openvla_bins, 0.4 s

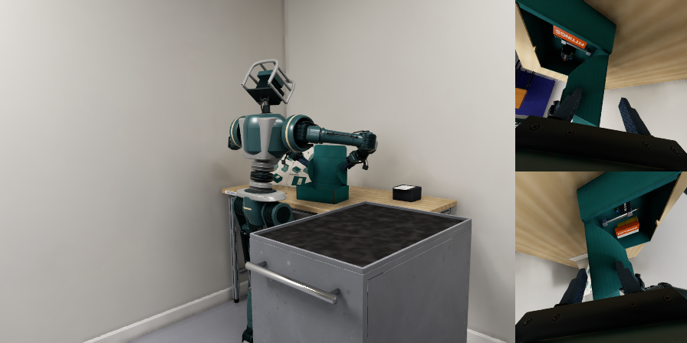R 515 -24 2415, -47 52 71, -80 10 -60, 52. L 316 -44 2585, 77 61 -18, 33 -15 93, 67. Base. Camera 533, -3 -99 -14

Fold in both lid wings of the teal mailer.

113 127 141 127 104 125 66 128 128 128 128 128 128 157 128 128 128
